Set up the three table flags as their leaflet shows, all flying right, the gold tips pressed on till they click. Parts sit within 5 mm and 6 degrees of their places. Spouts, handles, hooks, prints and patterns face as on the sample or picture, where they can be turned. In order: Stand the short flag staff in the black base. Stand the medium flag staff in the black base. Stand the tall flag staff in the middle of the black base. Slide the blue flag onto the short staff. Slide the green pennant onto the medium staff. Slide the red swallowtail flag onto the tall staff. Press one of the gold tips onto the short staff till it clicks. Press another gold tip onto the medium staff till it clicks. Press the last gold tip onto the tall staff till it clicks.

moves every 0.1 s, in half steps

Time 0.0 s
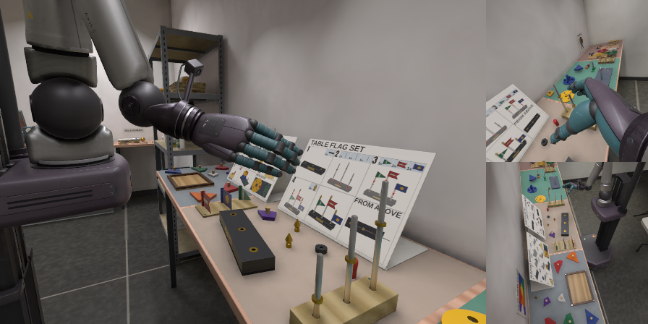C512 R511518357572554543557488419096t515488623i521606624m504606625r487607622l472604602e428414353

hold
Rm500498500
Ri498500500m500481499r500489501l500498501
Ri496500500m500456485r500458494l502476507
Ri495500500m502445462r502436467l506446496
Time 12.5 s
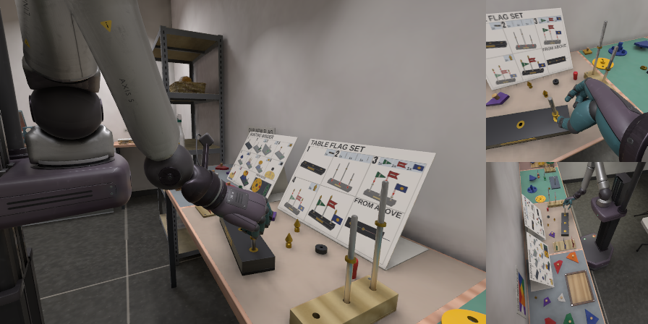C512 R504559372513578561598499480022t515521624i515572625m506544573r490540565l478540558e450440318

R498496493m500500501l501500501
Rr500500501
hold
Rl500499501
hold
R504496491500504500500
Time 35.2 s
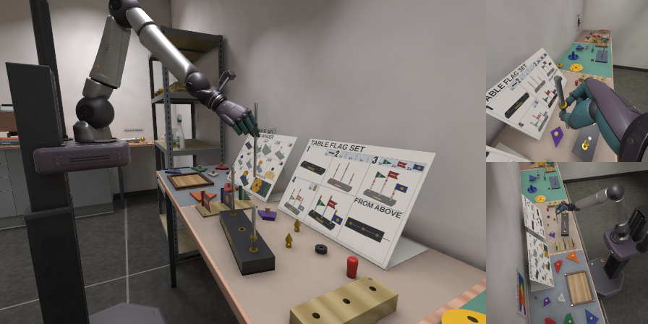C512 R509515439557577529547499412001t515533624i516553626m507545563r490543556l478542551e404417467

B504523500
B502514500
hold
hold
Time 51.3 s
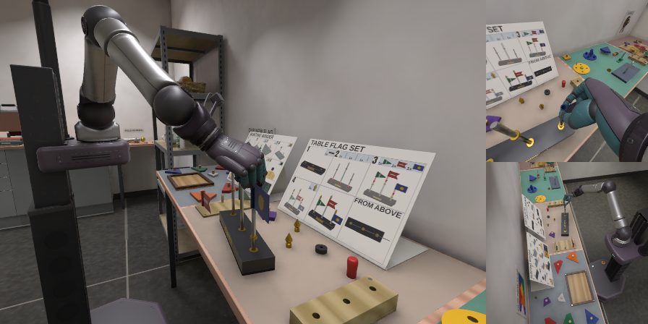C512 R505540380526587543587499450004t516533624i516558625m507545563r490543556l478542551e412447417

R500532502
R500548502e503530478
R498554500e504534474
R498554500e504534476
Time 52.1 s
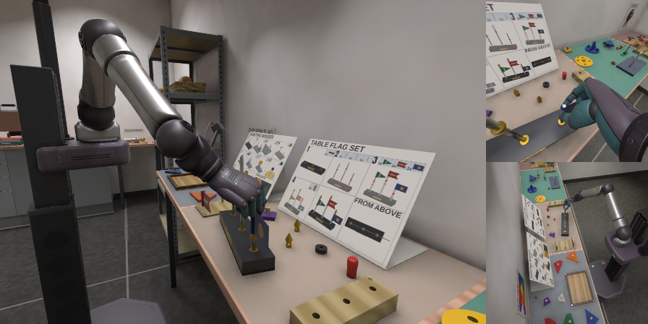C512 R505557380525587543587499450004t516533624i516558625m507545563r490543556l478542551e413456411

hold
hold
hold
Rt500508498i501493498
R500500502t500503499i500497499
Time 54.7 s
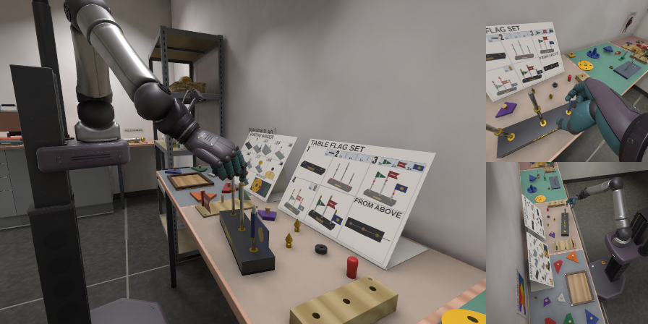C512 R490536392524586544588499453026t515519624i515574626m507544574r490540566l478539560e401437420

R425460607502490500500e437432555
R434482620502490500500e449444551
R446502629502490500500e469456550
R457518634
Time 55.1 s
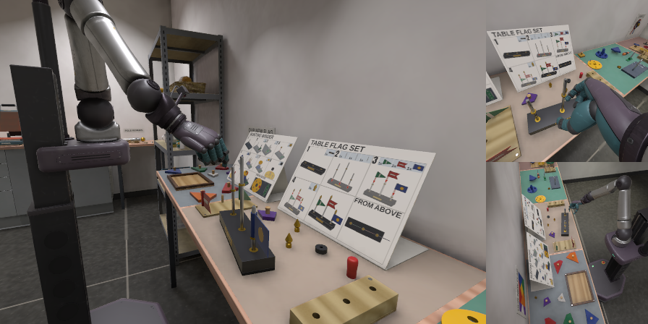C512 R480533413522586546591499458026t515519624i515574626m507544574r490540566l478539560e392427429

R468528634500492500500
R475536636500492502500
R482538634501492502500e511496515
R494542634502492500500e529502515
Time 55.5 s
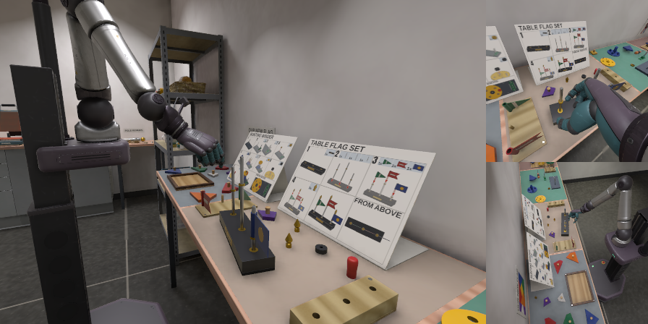C512 R476539436520586547592500462026t515519624i515574626m507544574r490540566l478539560e390424433

R507544633502492500500e551508520
R520546630e573512530
R533546625500494500500e590516544
R547546622500494500500
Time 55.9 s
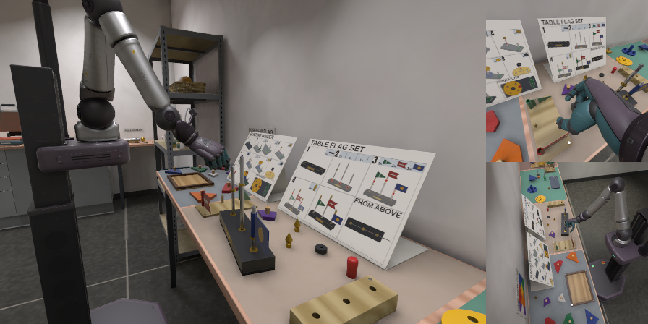C512 R480547458517586548594500466026t515519624i515574626m507544574r490540566l478539560e402426438

R558548617500494500500
R567546613500494500500
R570546612500494500500
R564548602500494500500
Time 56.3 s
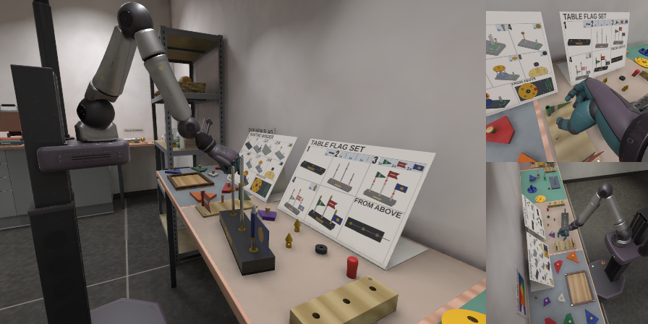C512 R492555477515586549595501469026t515519624i515574626m507544574r490540566l478539560e419432448

R552554584
R535558558500496498500
R519554533500498498500
R507542512
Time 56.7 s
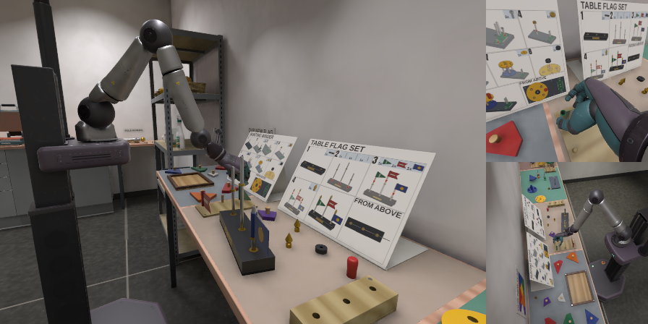C512 R498565487514586550596501471026t515519624i515574626m507544574r490540566l478539560e431440456

hold
R498508500
hold
hold
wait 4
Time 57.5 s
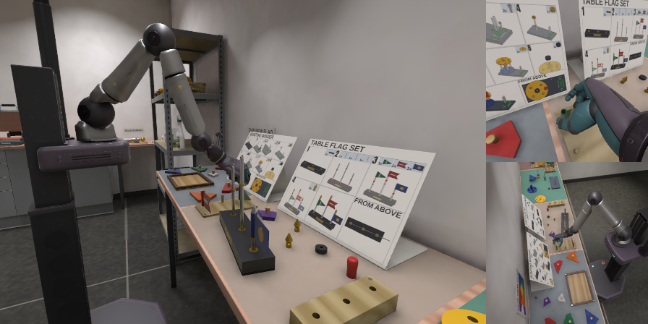C512 R498567487515586550596500471026t515519624i515574626m507544574r490540566l478539560e433443457

R498512500t500505500i500494500
R496524499
R496534499i500494500
R496532499498500500500t500503501i500494500
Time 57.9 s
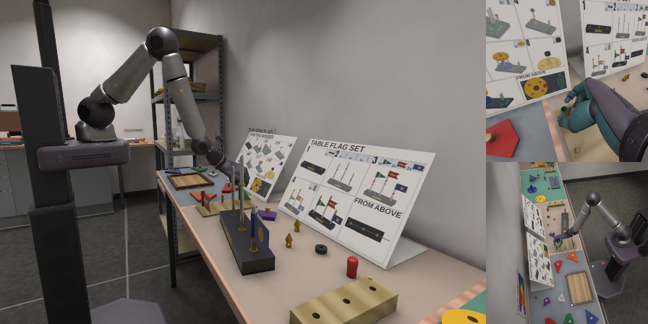C512 R498571487515586550596500471018t516523624i515568626m507544574r490540566l478539560e436445457

R498522500t499503500i500494500
Rt499504500i500494500
R498502500t500505500i501494500
Rt500505500i501494500
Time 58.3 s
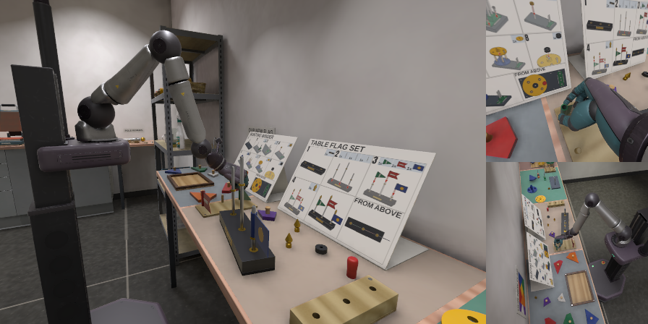C512 R498573487515586549596500471010t515528624i516561626m507544574r490540566l478539560e437447458

Rt500505500i501494500
Rt500505500i500494500
Rt500501500i500498500
Rt501505499i501494498l500500499
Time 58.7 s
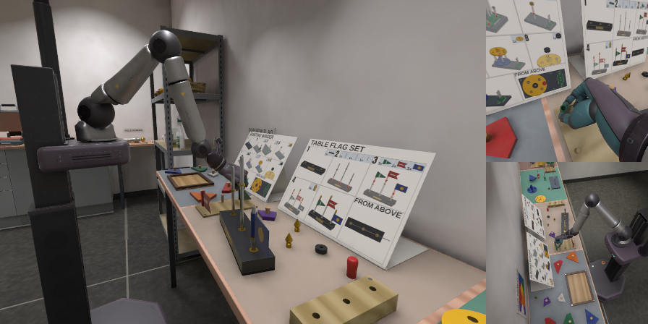C512 R498573487515586549596500471006t515530625i516558627m507544574r490540566l478539560e437447458

Rt501509497i502490496m500500497r500501498l500500497
Rt501512496i502487495r500500497l501500497
Rm500500497r500500497
Rt501513497i502487496m500500497r500500497l501501498
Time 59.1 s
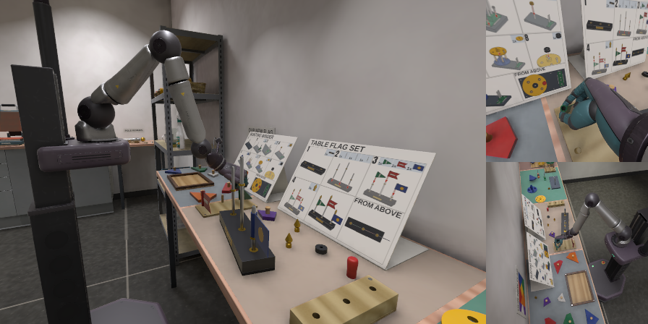C512 R498573487515586549596500471004t515531624i516557626m507544571r490540563l479539557e437447458

Rm500500497r500500497l501501498
Rm500500497r500500497l500500498
R498488500m500500497r500500497l500500498
R498468500
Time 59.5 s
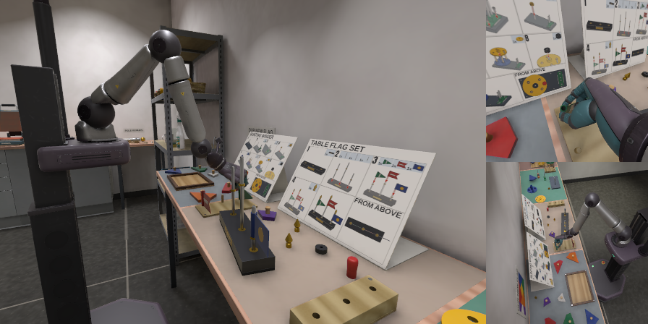C512 R498573487515586549596500471004t514532625i517557626m507544567r490540559l479540554e437447458

R498446500t502512496m500500497r500501497l500501498
R498426500
R497416497m500500497l500501498
R496412491
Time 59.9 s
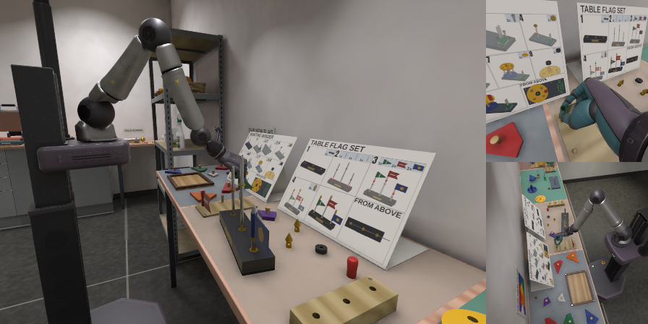C512 R498560487515586549596500471004t515532624i517557626m507544564r490541557l478541552e430439457

R496412474500502500500m500501498r499501499l500501499
R494412457500506500500
R492416432500508500500
R489420411502512500500r500502499
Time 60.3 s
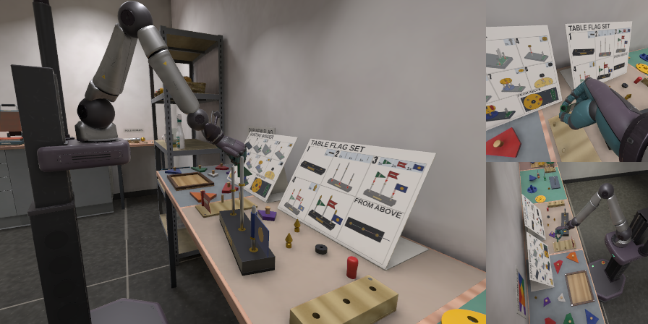C512 R497546479516586548595500468004t515532624i517557626m507545562r490542556l478542551e418429452

R485426393502512500500
R484428387500512500500
R485428385500512500500
R487428384500514500500
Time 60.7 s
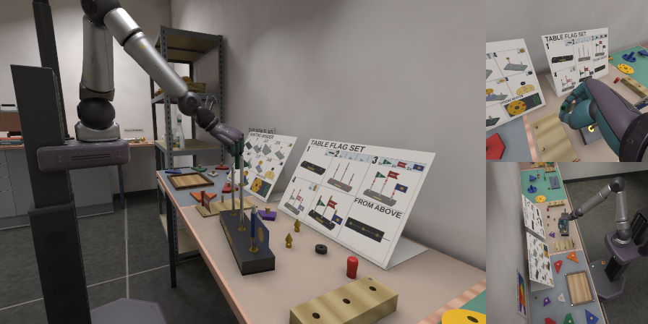C512 R495534460520586547592500461004t515532624i517557626m507545562r490543556l478542551e401426436

R485428381500514500500
R485426381500514498500
R485436391500512498500e408528428
R488456405500512498500e442506476
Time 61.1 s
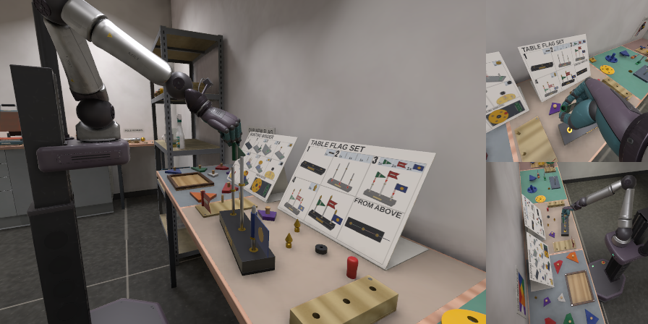C512 R493522440524586545589500454004t515532624i517557626m507545562r490543556l478542551e383431419

R490486430500508500500e477494501
R496512458t503512497e501498504
R498524481
hold
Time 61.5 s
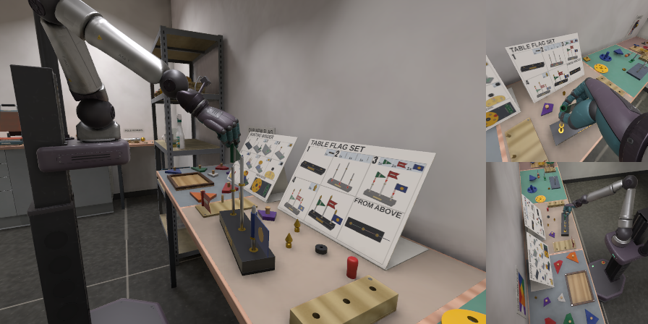C512 R492523433525586545587500451005t516531624i517556626m507545562r490543556l478542551e380431419

R498508500
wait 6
R500500502
hold
hold
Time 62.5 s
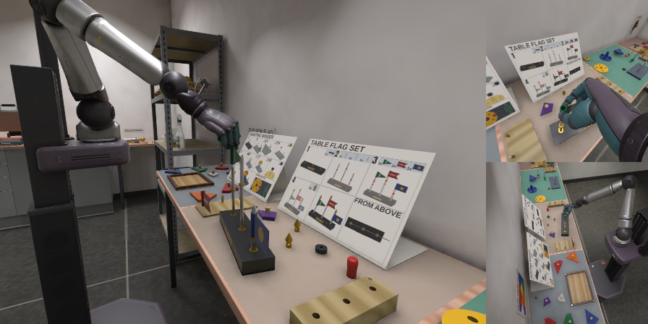C512 R492524433525586545587500451005t516531624i517556626m507545562r490543556l478542551e381431418

R500498502
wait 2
R500504502500504500500
R500508502498508501500
R499512504498508501500
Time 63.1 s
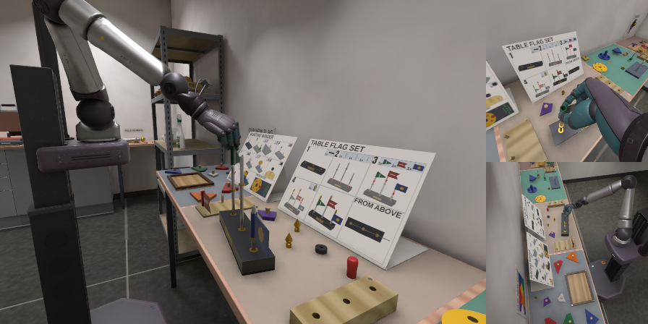C512 R492525433526586544586500449005t516531624i517556626m507545562r490543556l478542551e382430420

R499514504
R498512501
hold
hold
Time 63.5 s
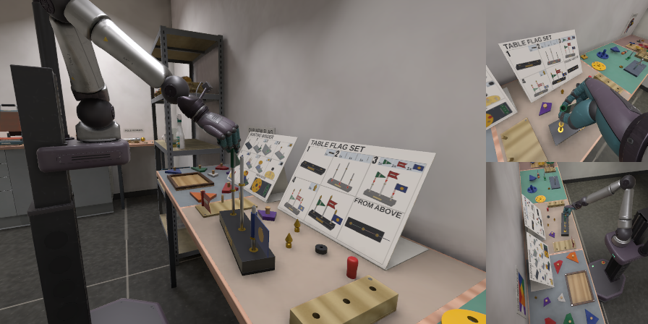C512 R492527433526586543585500448005t516531624i517556626m507545562r490543556l478542551e384429422

hold
R500516502
R500532502
R500548502
R498554500
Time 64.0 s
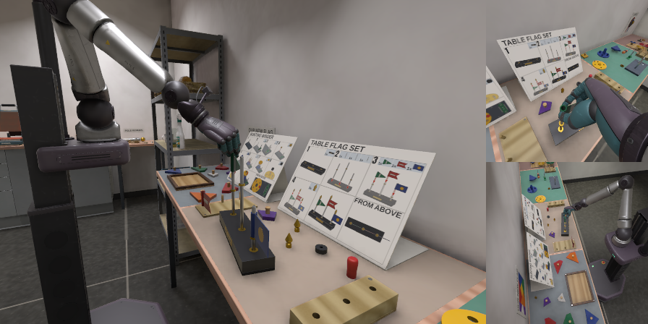C512 R492531433526586543585500448005t516531624i517556626m507545562r490543556l478542551e387431421

R498556500
R498556501
R498552501
R498544501
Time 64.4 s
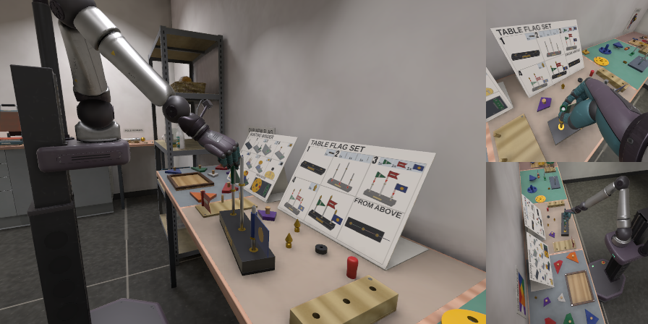C512 R492541433526586543585500448005t516531624i517556626m507545562r490543556l478542551e393434419

R498528501
hold
R498504501
hold
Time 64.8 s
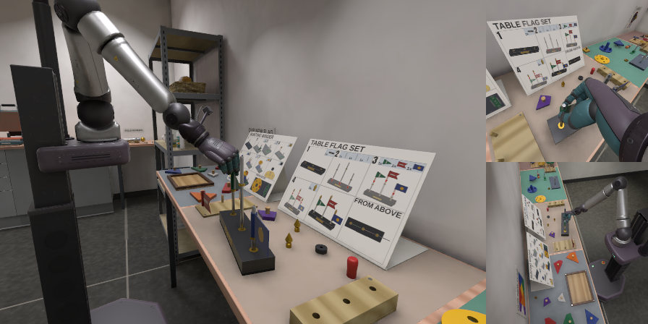C512 R492545433526586543585500448005t516531624i517556626m507545562r490543556l478542551e396436419

hold
hold
Rt501506499i501493498
R500500502t499500500i500499500
Rt500498500i500502500
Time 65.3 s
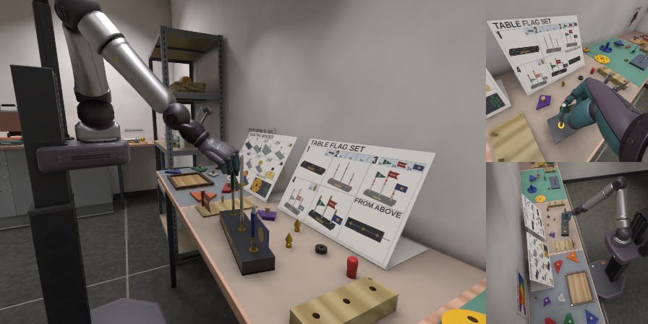C512 R492545433526586543585500448006t516530625i517557626m507545562r490543556l478542551e396436419

Rt500496500i499504500
R498500500t500490500i499514499m500500502r500499502l500499501
R498496500t500485500i499518499m500497504r500496504l500500503
R498480500t500492499i499513499m500500506r500499505l500499504
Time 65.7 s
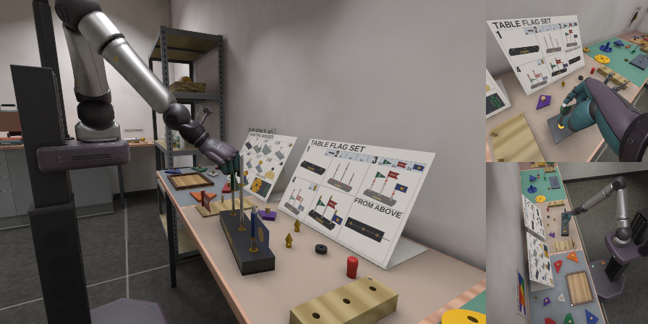C512 R492545433526586543585500448021t515521625i516569626m507544564r490542557l478541552e396436419

R498460501t500498500m500500506r500499503l501497504
R498450501t500502500m499500506r500501505l501498505
R498450501m499500505
R498466501m500500504
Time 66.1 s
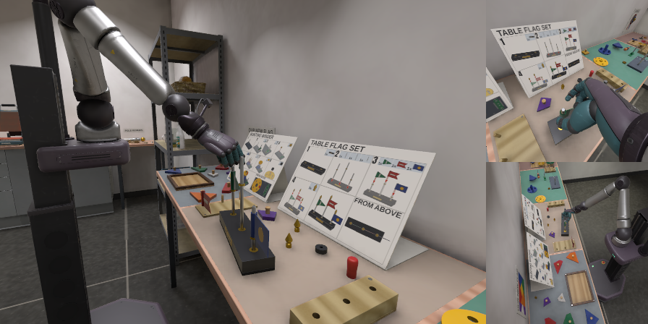C512 R492538433526587543585500448025t515519625i515575625m506544572r490541563l479539558e391433420

Rm500500502r500500502l500500502
Ri500499500
R500498502m500500501r500499501
Rr500499501
hold
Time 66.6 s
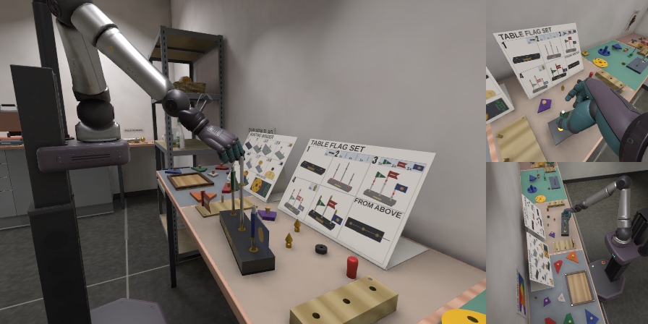C512 R492536433526587543585500448025t515519625i515574625m506544574r490540566l478539560e390432421

R494494509
R482484522500496500500
R464480547500492500500
R444486571500488498500
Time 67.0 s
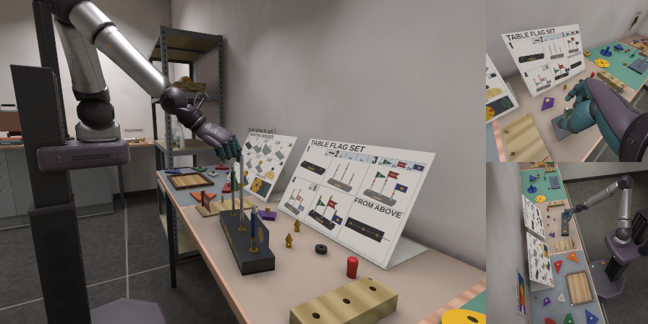C512 R489534438525586544587500450025t515519625i515574625m506544574r490540566l478539560e388430422

R431508588500484498500
R426536595500482498500
R426562593502480500500
R427580587502480500500e549512502
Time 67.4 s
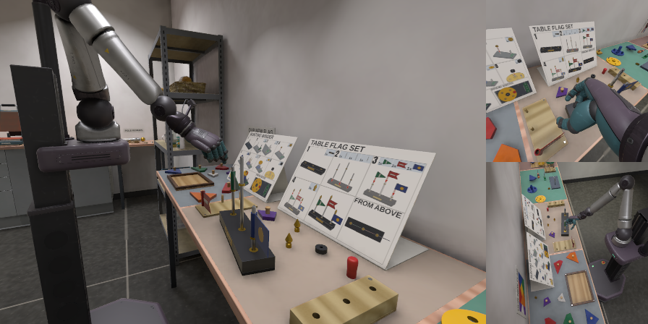C512 R476540454521586546591500459025t515519625i515574625m506544574r490540566l478539560e387428425

R431588582502482500500e566524498
R431592580502484500500
R440592570500486500500
R450588556500488500500
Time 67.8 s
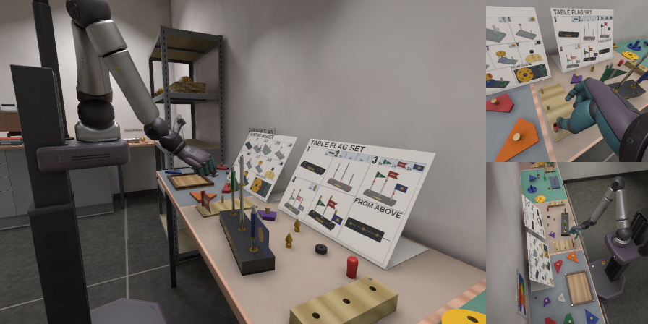C512 R465556467517586549595500468025t515519625i515574625m506544574r490540566l478539560e399433424

R466578537500492500500
R481564520
R489546510
hold
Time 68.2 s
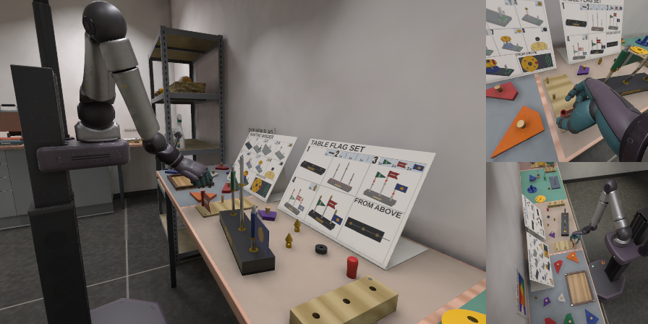C512 R462567471515586549596500471025t515519625i515574625m506544574r490540566l478539560e410443420

R498510501
hold
hold
hold
R500510500t500506500i500495500
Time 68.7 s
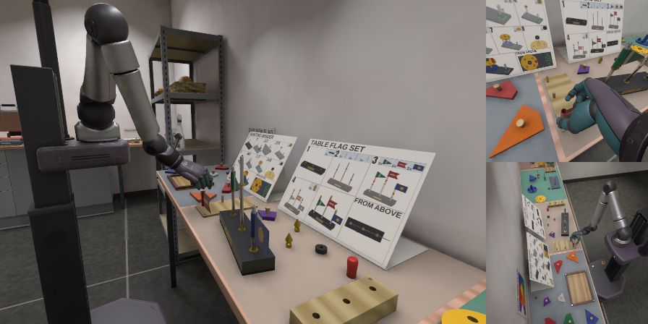C512 R462568471515586549596500471025t515519625i515574625m506544574r490540566l478539560e412445420

R500522500
R498530500500498500500i500495500
R498530500t500505500i500495500
R498522500t500505500i500495500
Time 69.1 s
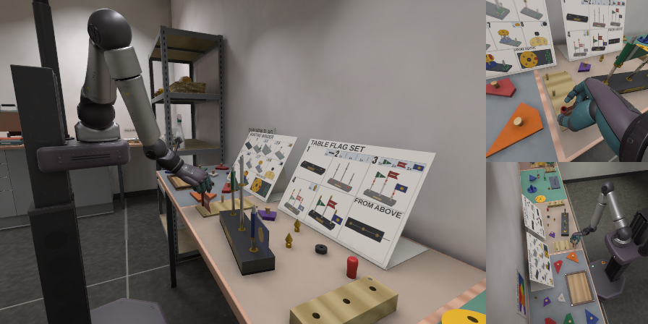C512 R462572471515586549596500471016t516525625i515569625m506544574r490540566l478539560e415449418

Rt499505500i500495500
Rt499505500i500495500
R498500501t499505500i500495500
Rt500505500i500495500
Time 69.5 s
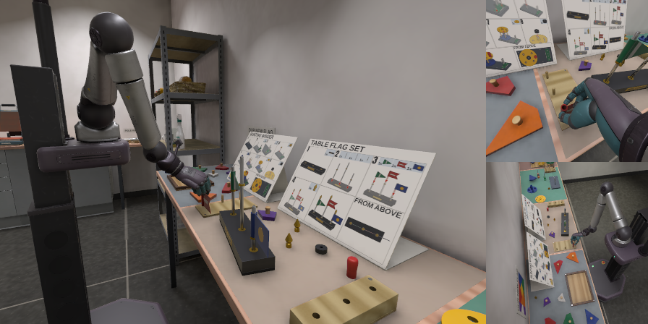C512 R462573471515586550596500471007t515532625i515563626m506544574r490540566l478539560e416451417

Rt500505500i500495500
Rt500502499i500498499
Rt501506498i501495498m500500499r500500499l501500499
Rt501510497i502491497m500500497r500500497l501500497
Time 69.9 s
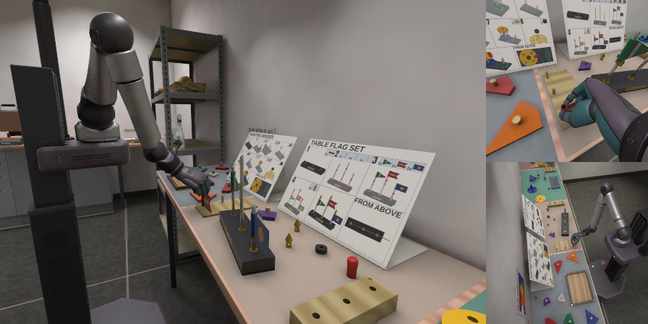C512 R462573471515586549596500471004t515533625i515561625m506544574r490540566l479539560e416451418

Rt501512496i502489496
Rm500500497r500500497l501500497
Ri501489496m500500497r500500497l501500497
Rm500500497
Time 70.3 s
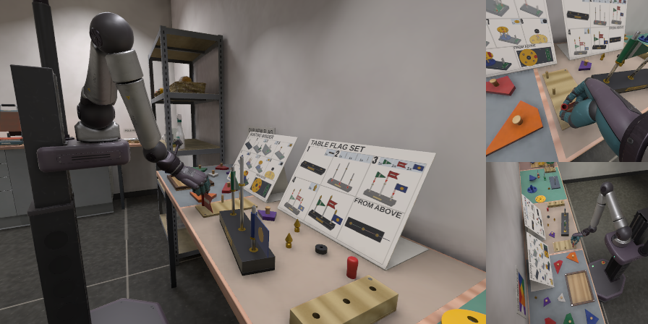C512 R462573471515586549596500471003t515534624i516560625m506544571r490540562l479539556e416451417

Rm500500497r500500497l500500498
R498488500i502489497m500500497r500500497l500500498
R498468500
R498446500m500500497r500501498l500501498
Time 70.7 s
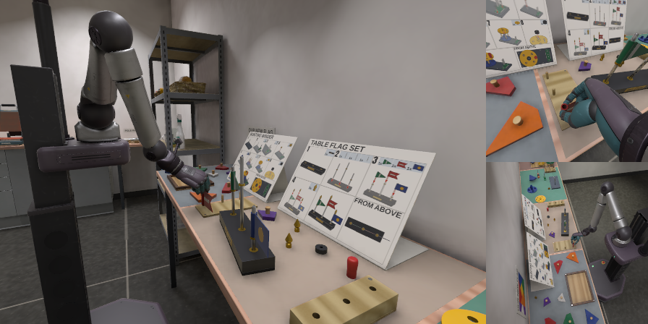C512 R462572471515586549596500471003t515535624i516560625m507544567r491540559l479539553e414449418

R498428501
R500418498m500500497
R503414495r499501499l500501499
R507414479500502500500
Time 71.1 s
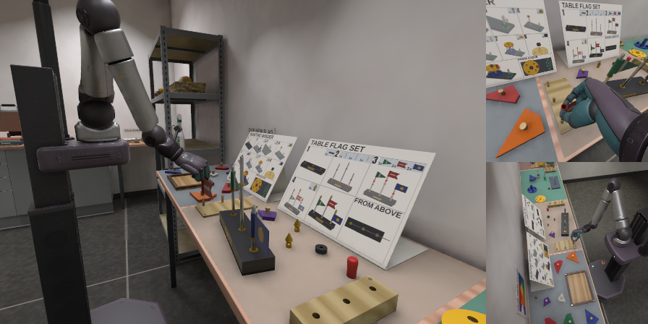C512 R462559470515586549596500471003t515535624i516560625m507544564r490541557l479540552e404436424

R515414463500504500500
R525418440500506500500t502511497m500501499r500501499l500501499
R536422420500508500500
R537432416500508500500e408502463
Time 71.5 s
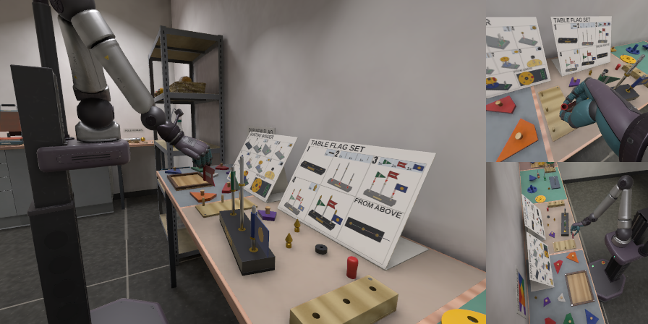C512 R466544462516586549595500468003t515534624i516560625m507545563r490542556l478542551e386428424

R531448429e439500481
R523462446500504500500e470492505
R521470458500504500500e487484520
R520472462500504500500e496480526
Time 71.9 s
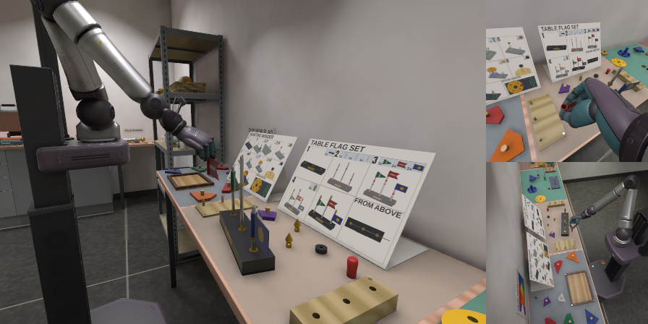C512 R471537451518586548594500466003t515534624i516560625m507545563r490542556l478542551e378427423

R521466454500506500500e509470547
R530454435500508500500e530456581
R543440418500508500500e542454599
R551430409500508500500
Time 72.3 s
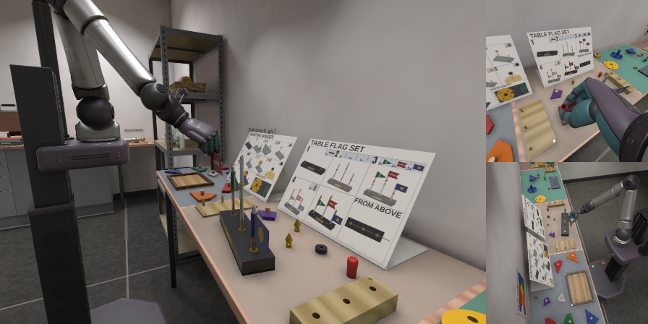C512 R476530440520586547592500462003t515534624i516560625m507545563r490542556l478542551e382421434

R554424406500510500500
R556424404500510500500
R560426405500510500500
R564428406500510500500
